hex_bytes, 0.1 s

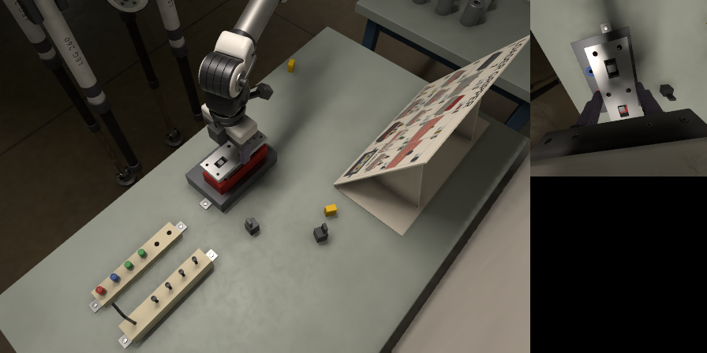R -80 706 478, 0 100 1, 73 0 -68, 58. Base. Camera 823, -1 87 50, 100 2 0

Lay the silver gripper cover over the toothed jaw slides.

80180181C80080080090C800800800
